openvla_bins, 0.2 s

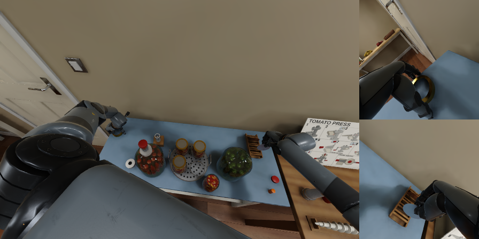R 495 144 746, 3 66 75, 12 -75 66, 0, tips 16 41 123, 24 54 125, 6 54 124, -13 40 59. L -458 89 954, 0 59 80, 98 18 -13, 90, tips 17 7 123, 28 -100 125, 6 -100 125, -13 -40 66. Base. Head 25 53. Camera 834, 0 -60 -80

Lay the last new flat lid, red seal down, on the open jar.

127 124 104 115 130 91 0 128 128 128 128 128 128 128 128 128 128 129 127 128 128 128 128 128 128 240 128 128 128 128 128 128 128 128 128 128 128 128 128 128 128 128 128
